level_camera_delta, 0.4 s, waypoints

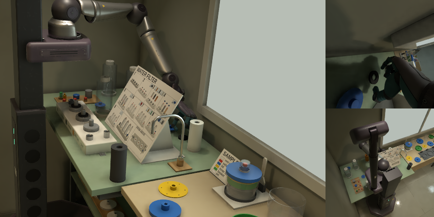R 152 717 1631, -16 94 -30, 90 1 -45, 38, tips 15 10 114, 15 83 115, 6 43 74, -10 40 66, -22 39 59. Base. Camera 744, 3 35 94, 100 -8 0

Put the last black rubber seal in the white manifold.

R501526499500500499499t500501499m500500499r500500500l500500500 B500500500
